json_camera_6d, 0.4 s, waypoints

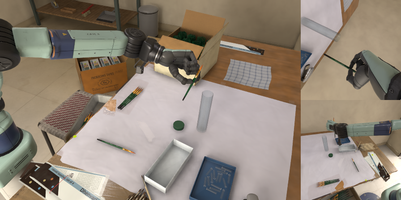R 143 -55 790, 53 76 -38, 81 -33 48, 0, tips 17 36 106, 20 53 108, 6 45 62, -10 42 56, -22 42 51. Camera 781, -1 -75 -66
{"arm": {"position": [0.143, -0.055, 0.790], "rotation": [-0.237, 0.561, 0.793, 0.811, -0.335, 0.480], "gripper": 0.000, "thumb": [0.017, 0.036, 0.106], "index": [0.020, 0.053, 0.108], "middle": [0.006, 0.045, 0.062], "ring": [-0.010, 0.042, 0.056], "little": [-0.022, 0.042, 0.051]}}

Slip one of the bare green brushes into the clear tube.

{"arm": {"position": [0.203, -0.107, 0.818], "rotation": [-0.026, 0.728, 0.686, 0.855, -0.339, 0.392], "gripper": 0.000, "thumb": [0.018, 0.039, 0.105], "index": [0.020, 0.048, 0.105], "middle": [0.006, 0.045, 0.062], "ring": [-0.009, 0.041, 0.057], "little": [-0.021, 0.041, 0.052]}}
